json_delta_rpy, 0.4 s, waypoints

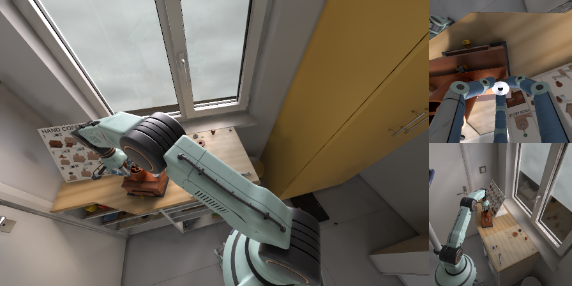R 531 376 131, -2 0 -100, 95 31 -2, 21, tips 0 -18 146, 16 9 146, -16 10 146. Base. Camera 37 173 733, 57 -31 -76, -48 -88 0

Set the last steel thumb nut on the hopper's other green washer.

{"arm": {"position": {"x": 0.0, "y": 0.0, "z": -3.0}, "rotation": {"roll": 0.0, "pitch": -0.1, "yaw": 0.0}, "grip": 0.20, "thumb": {"thumb_x": 0.0, "thumb_y": -5.3, "thumb_z": 0.6}, "index": {"index_x": 3.7, "index_y": 2.0, "index_z": 0.3}, "middle": {"middle_x": -3.6, "middle_y": 2.0, "middle_z": 0.3}}}
